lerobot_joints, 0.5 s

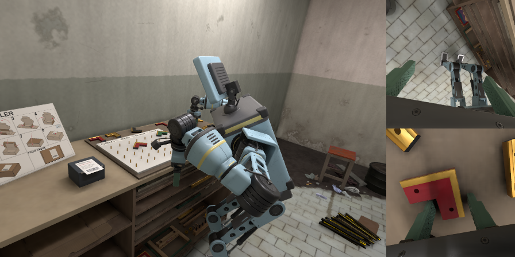R joints 117 111 -86 105 -89 90 119, 288 -633 886, 0 0 -100, -83 56 0, 52. L joints 132 84 -72 118 -62 105 -138, 371 382 1043, 1 -26 -97, 0 -97 26, 110. Torso joints 354. Base. Camera 367 1129 1486, -5 -94 -34, -99 1 11
{"right_j1.pos": 116.8, "right_j2.pos": 110.7, "right_j3.pos": -85.9, "right_j4.pos": 105.3, "right_j5.pos": -88.6, "right_j6.pos": 89.7, "right_j7.pos": 118.9, "right_grip.pos": 47, "left_j1.pos": 132.0, "left_j2.pos": 84.0, "left_j3.pos": -71.9, "left_j4.pos": 117.8, "left_j5.pos": -62.3, "left_j6.pos": 105.1, "left_j7.pos": -138.3, "left_grip.pos": 100, "t1.pos": 354.2, "forward.pos": 0.0, "left.pos": 0.0, "turn_left.pos": 0.0}

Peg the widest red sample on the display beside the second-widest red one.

{"right_j1.pos": 116.8, "right_j2.pos": 110.7, "right_j3.pos": -85.6, "right_j4.pos": 105.3, "right_j5.pos": -88.5, "right_j6.pos": 90.0, "right_j7.pos": 118.9, "right_grip.pos": 23, "left_j1.pos": 132.0, "left_j2.pos": 84.0, "left_j3.pos": -71.9, "left_j4.pos": 117.8, "left_j5.pos": -62.3, "left_j6.pos": 105.1, "left_j7.pos": -138.3, "left_grip.pos": 100, "t1.pos": 354.2, "forward.pos": 0.1, "left.pos": 0.0, "turn_left.pos": 0.0}
